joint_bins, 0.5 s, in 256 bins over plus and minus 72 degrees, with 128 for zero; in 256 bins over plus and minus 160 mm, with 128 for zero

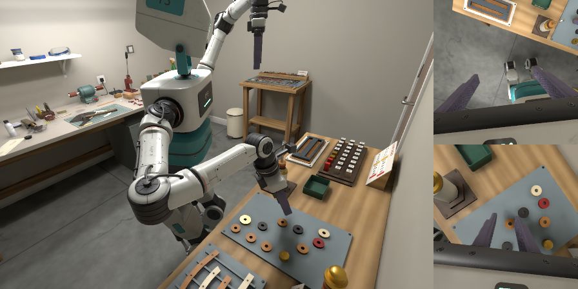R joints 64 70 -65 122 -108 75 30, 461 -273 67, 35 14 -93, 36 -93 -1, 42. L joints 160 29 -116 87 147 -107 52, 337 160 439, 0 0 -100, 0 -100 0, 128. Torso joints 337. Base. Camera 389 -832 604, -22 85 -49, 97 22 -5

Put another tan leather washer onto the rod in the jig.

124 131 126 127 124 123 129 84 128 128 128 128 128 128 128 255 128 128 128 128
